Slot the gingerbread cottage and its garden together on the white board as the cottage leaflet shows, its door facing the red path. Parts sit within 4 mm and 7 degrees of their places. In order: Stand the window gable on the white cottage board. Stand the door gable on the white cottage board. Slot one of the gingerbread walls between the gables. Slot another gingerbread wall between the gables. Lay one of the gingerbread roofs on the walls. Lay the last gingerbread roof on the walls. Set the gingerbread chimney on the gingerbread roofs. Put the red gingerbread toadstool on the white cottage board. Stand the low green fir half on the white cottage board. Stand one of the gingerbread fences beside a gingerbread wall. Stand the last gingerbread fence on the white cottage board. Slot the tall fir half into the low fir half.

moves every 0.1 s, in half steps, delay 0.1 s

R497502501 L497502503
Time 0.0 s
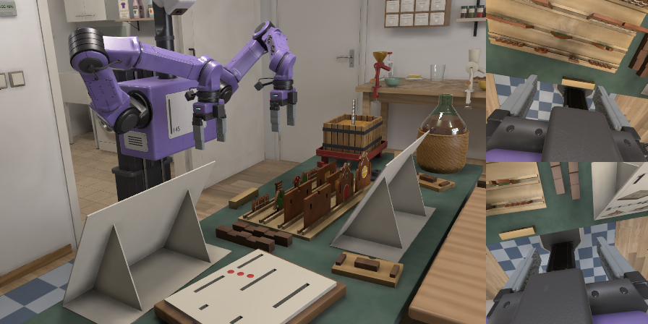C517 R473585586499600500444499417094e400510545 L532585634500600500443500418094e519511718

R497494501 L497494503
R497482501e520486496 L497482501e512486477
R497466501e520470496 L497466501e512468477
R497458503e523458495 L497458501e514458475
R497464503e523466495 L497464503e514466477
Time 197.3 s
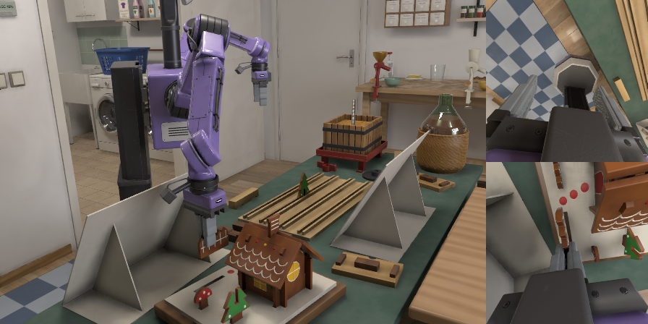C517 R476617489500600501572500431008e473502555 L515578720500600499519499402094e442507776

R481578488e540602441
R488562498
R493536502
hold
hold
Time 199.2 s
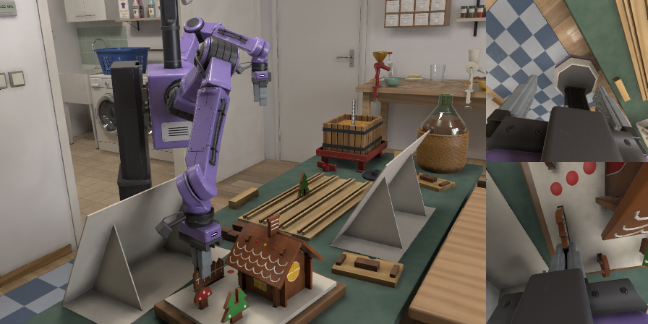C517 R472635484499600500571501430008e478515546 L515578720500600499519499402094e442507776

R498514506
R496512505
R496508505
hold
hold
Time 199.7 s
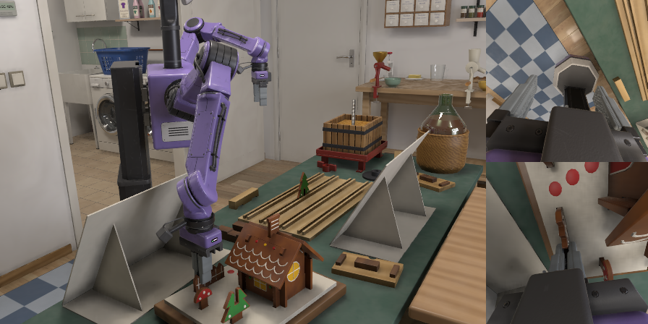C517 R472638484499600500571501430008e478517545 L515578720500600499519499402094e442507776

R499502504500500500509
hold
hold
hold
hold
hold
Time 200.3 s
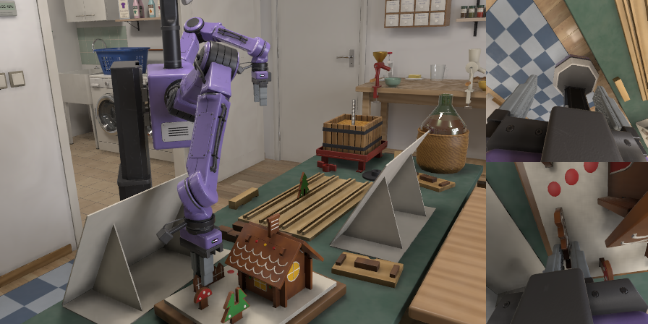C517 R473638484499600500571501430017e478518544 L515578720500600499519499402094e443507776

hold
R497500503
R497500501
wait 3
R498482506
R498460506
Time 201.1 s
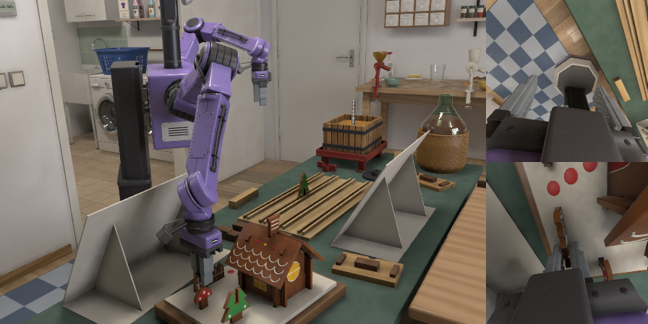C517 R473638484499600500571501430017e478518544 L515578720500600499519499402094e442507776

R505432512
R513416525501498498500
R533420555503496497500
R549436581504496495500e540476545
R563460603506496496500
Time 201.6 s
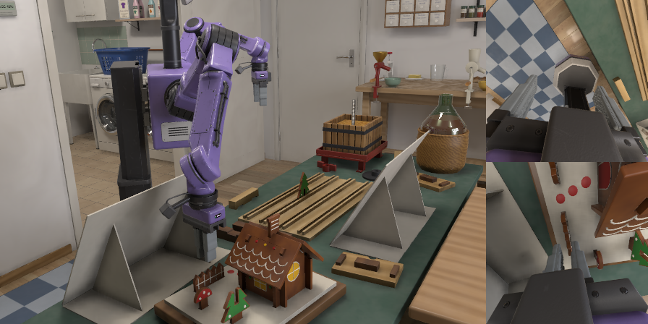C517 R476624489500600500572500430017e479508552 L515578720500600499519499402094e443507776

R571476611506496494500
R576488617508496494500
R575490619507496492500
R575490619506498494500
R575490619506498494500e541504536
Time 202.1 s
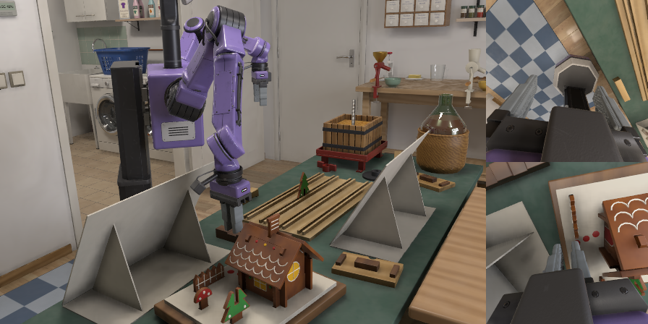C517 R492619513505600504573500432017e482497568 L515578720500600499519499402094e443507776

R575490619508496494500e541508534
R574492621509496492500e540510532
R577492620509496492500
R577490620509496492500
R576490621509496492500
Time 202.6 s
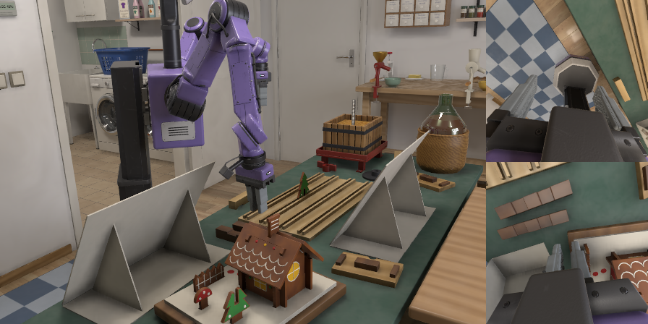C517 R507617535508599508574500433017e484491583 L515578720500600499519499402094e443507776

R576490623509498492500
R573490625507498492500e536518526
R571488626507496492500e538518527
R567488631509496492500e536518524
R564486634509496490500e536518520
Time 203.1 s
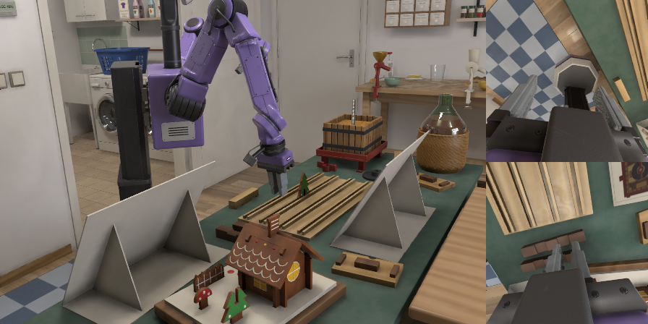C517 R524615563512598513576499435017e483488596 L515578720500600499519499402094e443507776

R559488637511498491500
R554488637511498493500
R549486640511498493500
R544486643509496492500e531518521
R539486645509496490500e529518522
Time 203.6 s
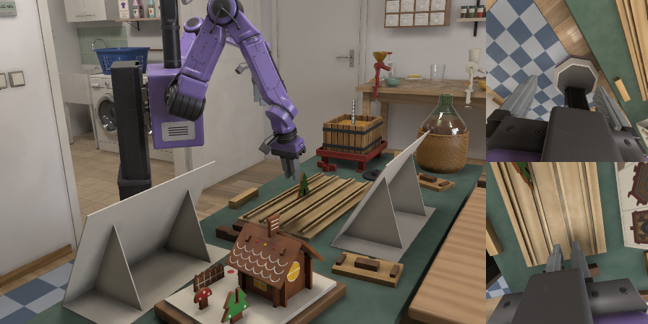C517 R536613590516597519577499437017e481487607 L515578720500600499519499402094e443507776

R534486648509496492500
R530490646511496493500
R528498641511498493500
R527522624510498495500e566534496
R526544601508498496500e588546487
